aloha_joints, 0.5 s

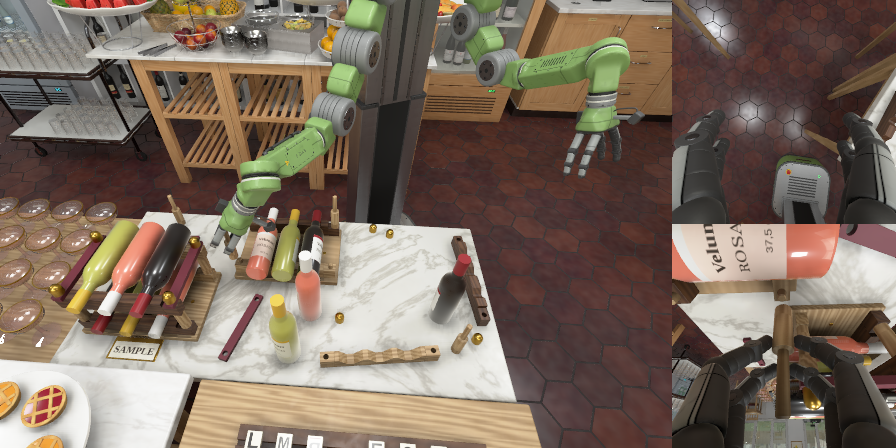R joints 52 28 4 65 121 100 124, 339 -715 144, -23 -47 -85, 90 -44 0, 20, tips 19 -19 147, 18 18 146, -18 12 146, -18 -12 146. L joints 6 -21 67 73 140 118 -128, 551 243 267, 40 4 -92, 13 -99 1, 126, tips 18 74 147, 18 -74 147, -18 -74 147, -18 74 147. Torso joints 840. Base. Camera 976 -662 809, -64 26 -73, 37 93 0
[0.098, -0.367, 1.174, 1.278, 2.448, 2.054, -2.232, 1.00, 0.018, 0.074, 0.147, 0.018, -0.074, 0.147, -0.018, -0.074, 0.147, -0.018, 0.074, 0.147, 0.901, 0.497, 0.075, 1.127, 2.104, 1.752, 2.156, 0.16, 0.019, -0.019, 0.147, 0.018, 0.018, 0.146, -0.018, 0.012, 0.146, -0.018, -0.012, 0.146, 0.840, 0.000, 0.000, 0.000]

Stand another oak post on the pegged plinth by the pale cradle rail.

[0.098, -0.367, 1.174, 1.279, 2.448, 2.054, -2.232, 1.00, 0.018, 0.074, 0.147, 0.018, -0.074, 0.147, -0.018, -0.074, 0.147, -0.018, 0.074, 0.147, 0.883, 0.474, 0.077, 1.145, 2.103, 1.763, 2.166, 0.04, 0.019, -0.015, 0.146, 0.019, 0.014, 0.146, -0.018, 0.011, 0.145, -0.018, -0.011, 0.145, 0.840, 0.000, 0.000, 0.000]
